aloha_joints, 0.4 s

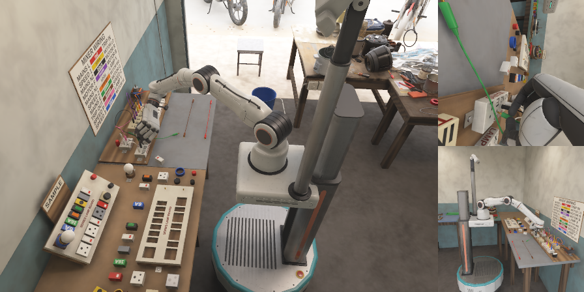R joints 36 71 54 -91 -111 18, 712 -191 69, 65 47 -60, -59 81 0, 0, tips 24 53 155, 26 78 157, 9 64 89, -15 61 79, -31 59 72. Torso joints 584. Base. Camera 186 869 1132, 7 -70 -71, -100 -9 0
[0.623, 1.242, 0.946, -1.590, -1.939, 0.314, 0.00, 0.024, 0.053, 0.155, 0.026, 0.078, 0.157, 0.009, 0.064, 0.089, -0.015, 0.061, 0.079, -0.031, 0.059, 0.072, 0.584, 0.000, 0.000, 0.000]

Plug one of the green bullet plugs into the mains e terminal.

[0.640, 1.254, 0.944, -1.563, -1.972, 0.313, 0.00, 0.026, 0.068, 0.147, 0.029, 0.062, 0.148, 0.009, 0.064, 0.089, -0.015, 0.061, 0.079, -0.031, 0.059, 0.073, 0.584, 0.000, 0.000, 0.000]
